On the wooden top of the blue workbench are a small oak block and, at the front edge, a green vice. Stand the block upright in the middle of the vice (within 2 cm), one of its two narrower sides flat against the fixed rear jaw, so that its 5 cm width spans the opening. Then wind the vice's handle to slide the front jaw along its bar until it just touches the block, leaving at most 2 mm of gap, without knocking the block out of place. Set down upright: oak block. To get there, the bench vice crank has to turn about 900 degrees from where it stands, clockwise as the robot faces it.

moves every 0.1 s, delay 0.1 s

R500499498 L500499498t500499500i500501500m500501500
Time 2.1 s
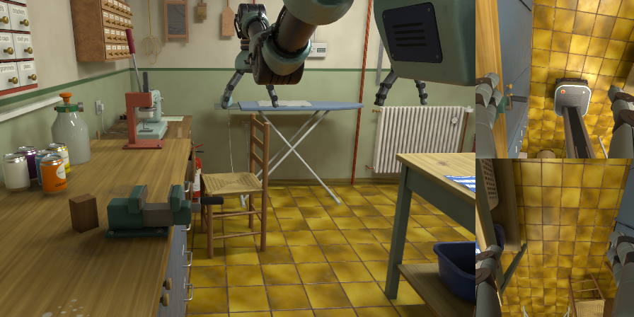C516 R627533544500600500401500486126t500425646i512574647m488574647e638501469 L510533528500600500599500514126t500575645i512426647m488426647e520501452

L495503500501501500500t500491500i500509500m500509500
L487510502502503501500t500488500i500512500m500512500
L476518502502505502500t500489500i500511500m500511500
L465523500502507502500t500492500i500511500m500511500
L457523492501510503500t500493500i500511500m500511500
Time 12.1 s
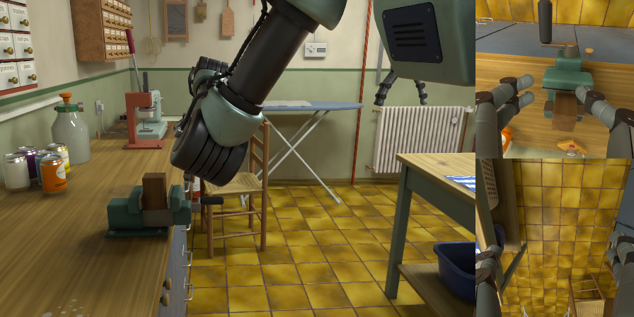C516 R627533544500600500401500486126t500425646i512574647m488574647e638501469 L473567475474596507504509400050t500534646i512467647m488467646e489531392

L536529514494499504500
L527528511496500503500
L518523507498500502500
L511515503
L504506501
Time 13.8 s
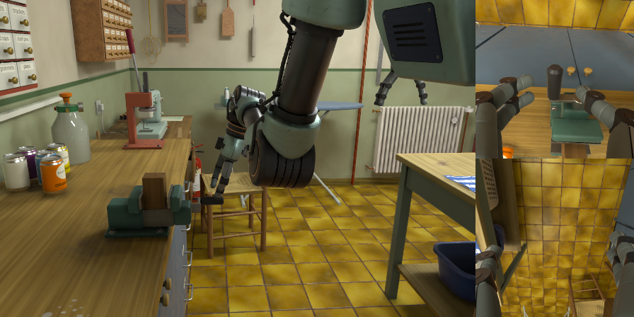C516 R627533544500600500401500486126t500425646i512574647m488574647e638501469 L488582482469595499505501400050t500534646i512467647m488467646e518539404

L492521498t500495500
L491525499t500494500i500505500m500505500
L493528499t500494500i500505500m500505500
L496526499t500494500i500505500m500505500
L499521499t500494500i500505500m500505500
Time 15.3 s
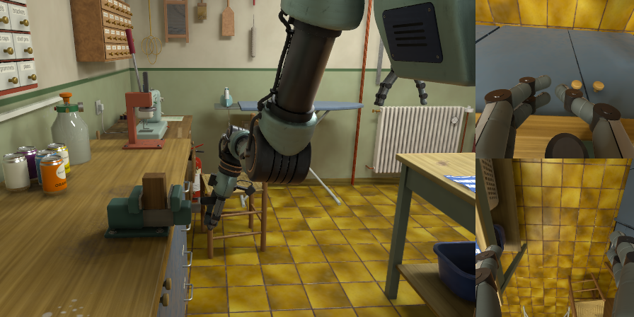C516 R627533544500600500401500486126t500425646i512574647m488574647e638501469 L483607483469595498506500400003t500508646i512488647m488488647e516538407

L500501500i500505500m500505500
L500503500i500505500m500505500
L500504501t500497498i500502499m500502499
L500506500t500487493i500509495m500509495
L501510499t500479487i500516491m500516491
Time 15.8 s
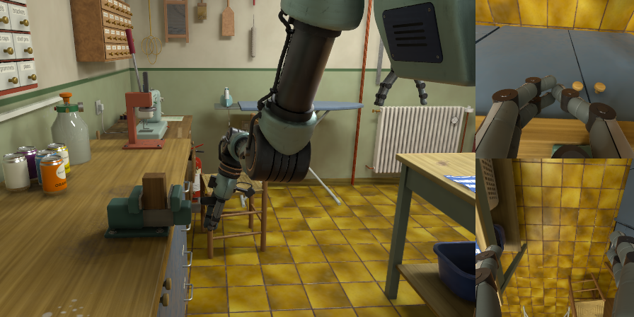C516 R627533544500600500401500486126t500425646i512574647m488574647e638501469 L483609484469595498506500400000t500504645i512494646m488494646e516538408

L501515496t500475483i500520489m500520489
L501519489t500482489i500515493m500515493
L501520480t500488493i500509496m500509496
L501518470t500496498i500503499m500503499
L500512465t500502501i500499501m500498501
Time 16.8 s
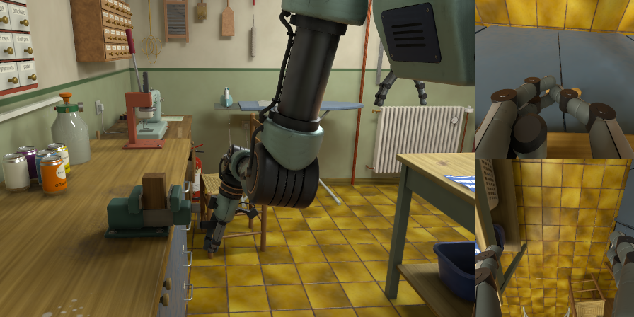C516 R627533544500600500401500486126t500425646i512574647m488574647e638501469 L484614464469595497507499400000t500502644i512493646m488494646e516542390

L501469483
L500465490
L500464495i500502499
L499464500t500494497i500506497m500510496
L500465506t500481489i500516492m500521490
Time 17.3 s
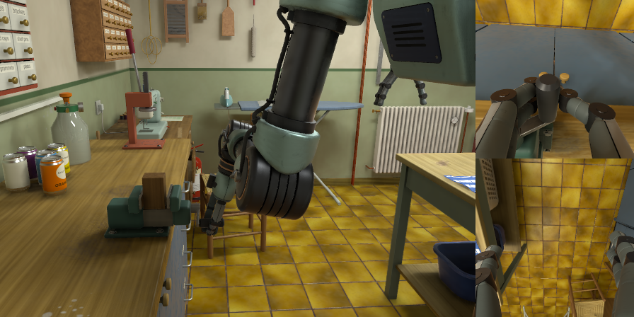C516 R627533544500600500401500486126t500425646i512574647m488574647e638501469 L484598459470595497506499400000t500504645i512493646m488487649e512542381

L499468518t500468477i500523488m500529484
L498473530t500465474i500522487
L498486538t500468477i500518489m500521487
L498500540t500470479m500518489
R500501502 L498510536
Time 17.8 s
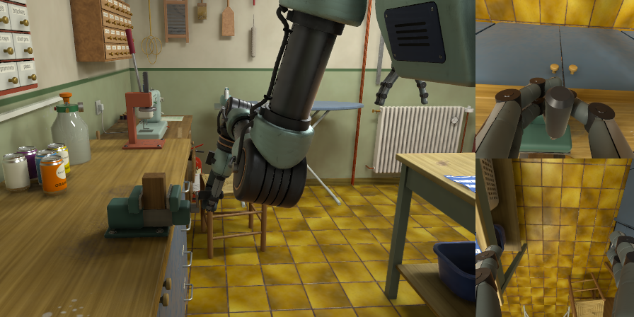C516 R627533543500600500401500486126t500425646i512574647m488574647e638500469 L483588469469595498506500400000t500500643i512500643m488499643e511541390

R500499499 L498515529t500472480
R500498496 L499521521t500476482m500517490
L500527515t500476482
L500531513
L500532511
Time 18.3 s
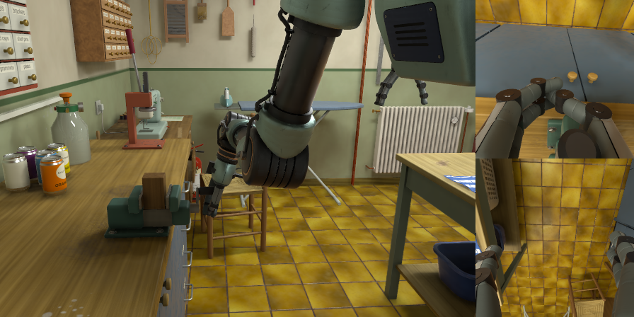C516 R627533543500600500401500486126t500425646i512574647m488574647e638501469 L482599482469595498506500400000t500497642i512501642m488500643e514539404

R500500501 L499533507t500481486i500512493m500512493
L500534499t500487491i500507497m500508496
L501531486t500493495i500502499m500503499
L501525476t500499498i500498501m500499501
L501518466t500504501i500493503m500494503
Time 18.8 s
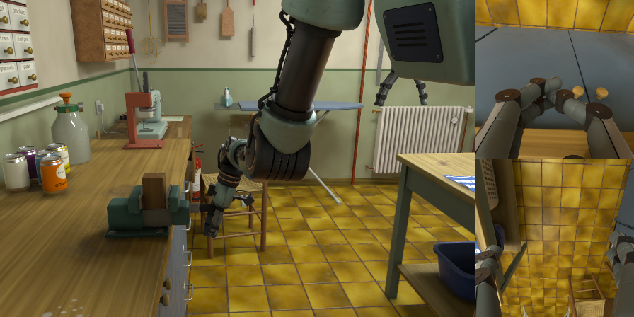C516 R628533544500600500401500486126t500425646i512574647m488574647e638501469 L483615482469595498506500400000t500498642i512500643m488499643e516538408

L501510463t500506501i500493503m500494503
L501500464t500506501i500493503m500494502
L501490466t500504501i500493503m500494502
L501480469
L502474473501500500500t500504501i500492503m500493503
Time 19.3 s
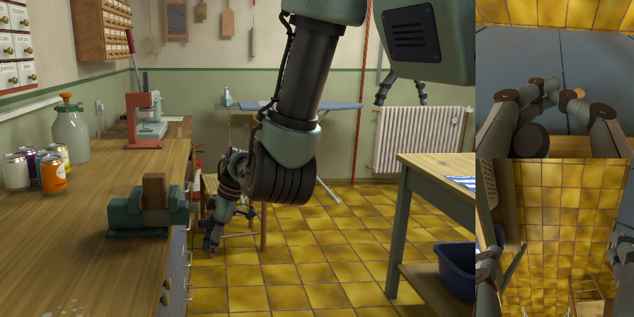C516 R627533544500600500401500486126t500425646i512574647m488574647e638501469 L483616466469595497507499400000t500500642i512498644m488498644e516542392

L502470479
L501467485t500505501
L500465493t500505502i500492504
L500464497m500502499
L500464503t500497498i500504498m500509496
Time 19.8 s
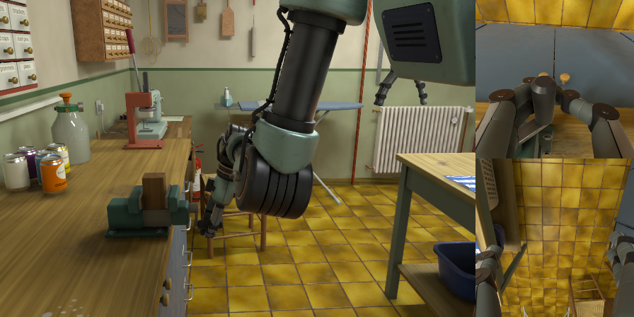C516 R627533544500600500401500486126t500425646i512574647m488574647e638501469 L483600459469595497506499400000t500504642i512490647m488486649e512541381

L499466509t500481489i500515492m500522490
L498471521t500465476i500524487m500530484
L498478533t500461473i500521489m500527486
L499490539t500468479i500515492m500520489
L499504540i500515492m500517491
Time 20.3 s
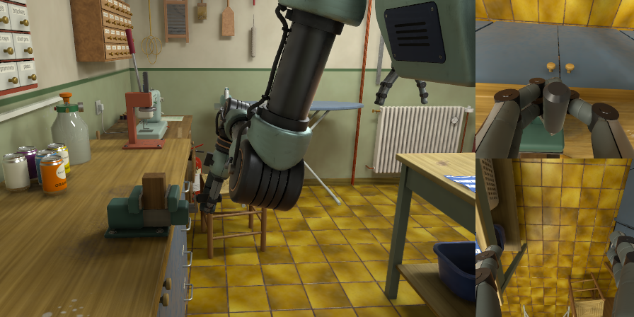C516 R627532543500600500401500486126t500425646i512574647m488574647e638500469 L482587466469595498506500400000t500502642i512500642m488499643e510541388

R500501502 L498513533t500473481i500516491
L498518526
L500524519t500474482i500516491m500517490
L500529515t500475483
R500499499 L500532512t500475483i500516491m500517490
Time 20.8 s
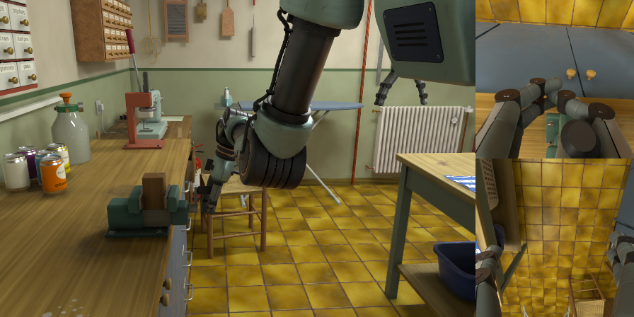C516 R627533544500600500401500486126t500425646i512574647m488574647e638501469 L481597481469595498506500400000t500498641i512501642m488500643e513539403

L500533510t500478484i500514492m500515491
L500533504t500485490i500509496m500510495
L501534495t500490493i500505498m500506497
L501530482t500496497i500500501m500501500
L501522472t500501500i500496502m500496502
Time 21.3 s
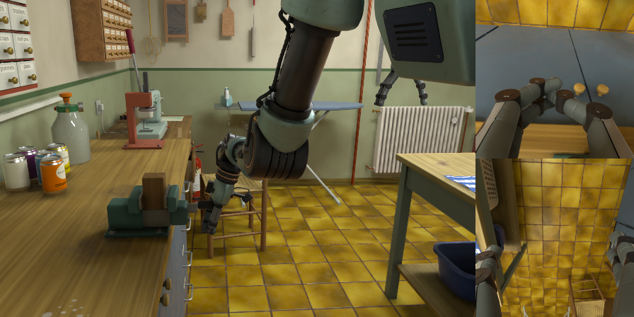C516 R628533544500600500401500486126t500425646i512574647m488574647e638500469 L481614483469595498507500400000t500497642i512500643m488499643e515537409

L502515464t500507501i500493503m500494503
R500498496 L502508462i500493503
L501498464t500506501m500494502
L501487467t500504501i500493503
L502478471
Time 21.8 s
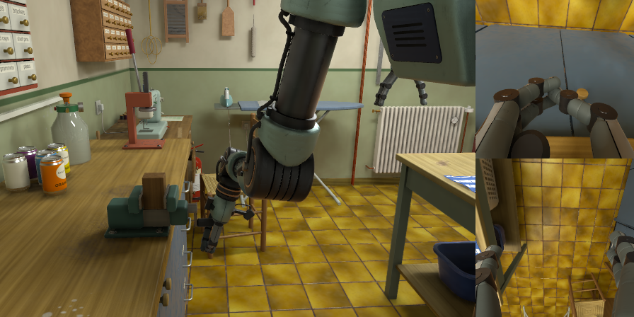C516 R627533544500600500401500486126t500425646i512574647m488574647e638501469 L482617468469595497507499400000t500500641i512498644m488497644e515541395

L502473475t500504502i500492503m500494503
L501470481m500494503
L501468488t500505502
L501470495m500502499
R501499499 L501475498t500497498i500503499m500509497
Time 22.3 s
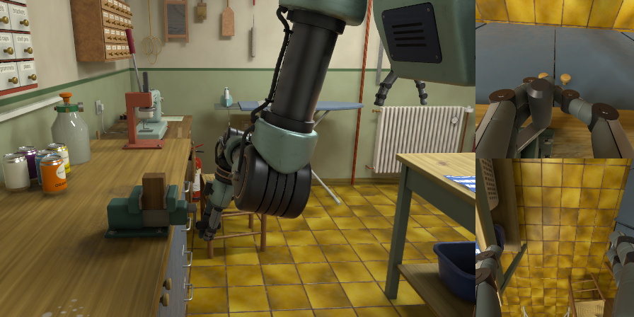C516 R627533544500600500401500486126t500425646i512574647m488574647e638501469 L482602459469595497506499400000t500504642i512491647m488487648e512541382

L500480499t500483490i500515493m500521490
L500485500t500471481i500524487m500530484
L501489501t500470480i500521488m500528484
Li500519489m500523488
Lm500519490
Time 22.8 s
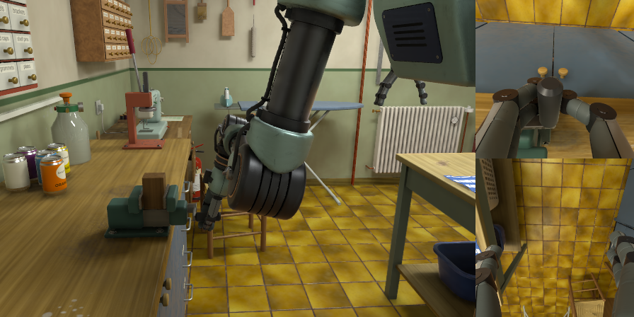C516 R627533544500600500401500486126t500425646i512574647m488574647e638501469 L482596458469595497506499400000t500499641i512498644m488495645e509541380

R501500500 L501496504t500475482m500520490
L502496504t500480488i500514493m500515493
L505500504t500493496i500504498m500505498
L510504504t500501499i500499500m500499500
L517506504t500502500i500498500m500498500
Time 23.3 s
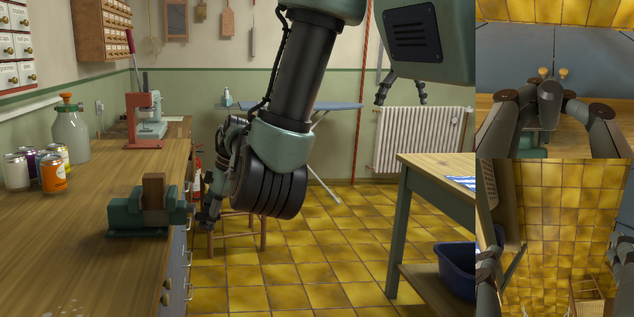C516 R627533544500600500401500486126t500425646i512574647m488574647e638500469 L483596458469595498506500400000t500500642i512497644m488495645e510541380

L522504503t500502499i500498499m500497499
L522492501499500503500t500503500i500497500m500496500
L520479500499500505500t500516502i500487501m500487500
R501498497 L514469500500500507500t500529503i500478502m500479501
L507466499500500509500t500541501i500471502m500475501
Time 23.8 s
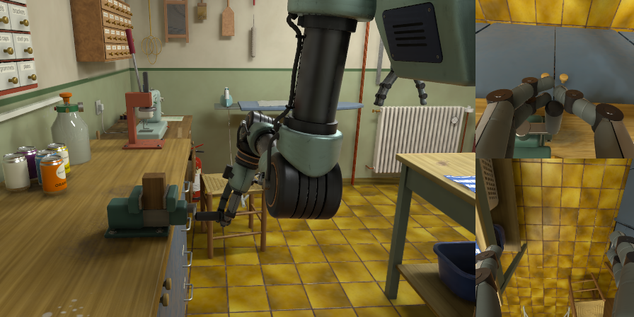C516 R627533544500600500401500486126t500425646i512574647m488574647e638501469 L493592460464593497506500400007t500511643i512489645m488484646e523543382

L504468499499500509500t500530501i500473501m500472500
L503472499499500508500t500515500m500482500
L503477500499500506500t500504501i500490500m500491500
L502482500500500505500t500500501
L501490499500500503500
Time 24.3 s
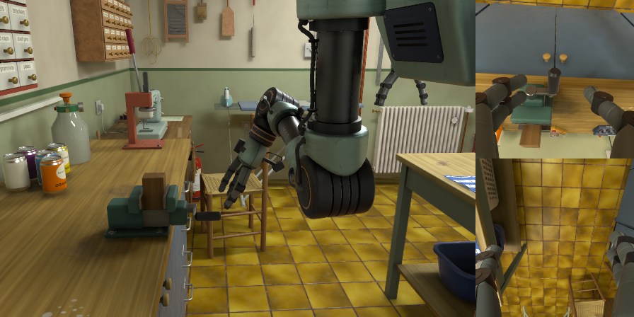C516 R627533544500600500401500486126t500425646i512574647m488574647e638501469 L495577460452587497506500400069t500544645i512458646m488457646e535543385

hold
L500499499
hold
R500499499
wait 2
L501500499
hold
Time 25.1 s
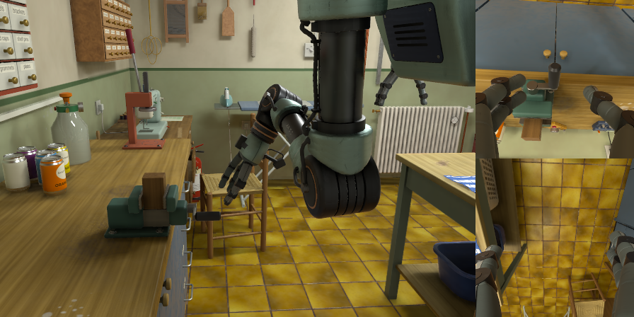C516 R627533544500600500401500486126t500425646i512574647m488574647e638501469 L495575460450587497506500400070t500544646i512458646m488457646e537543385

hold
L500499499
hold
hold
hold
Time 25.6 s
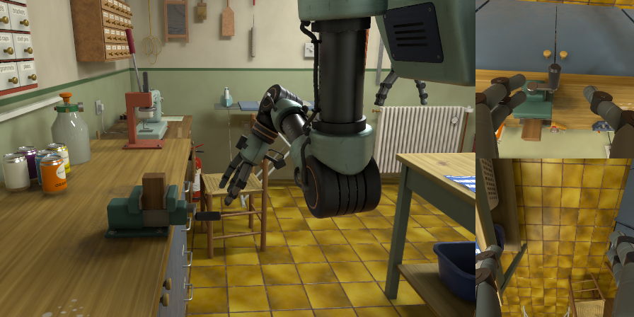C516 R627533544500600500401500486126t500425646i512574647m488574647e638501469 L495576460450587497506500400070t500544646i512458646m488457646e537543385

hold
hold
hold
hold
hold
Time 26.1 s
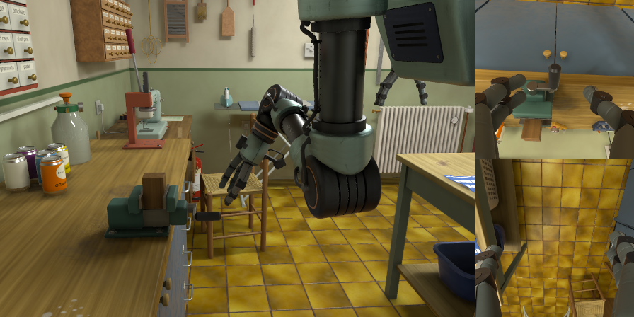C516 R627533544500600500401500486126t500425646i512574647m488574647e638501469 L495575460450587497506500400070t500544646i512458646m488457646e537543385

done
